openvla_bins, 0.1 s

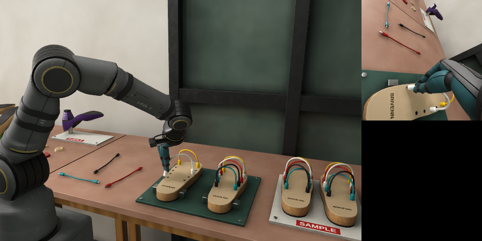R -45 143 909, 6 96 28, -39 -23 89, 0, tips 12 34 106, 14 44 106, 5 37 59. Base. Camera 454, -1 -97 -26

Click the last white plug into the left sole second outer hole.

130 125 136 128 146 124 0 128 129 128 128 127 128 128 128 128 128 128 128
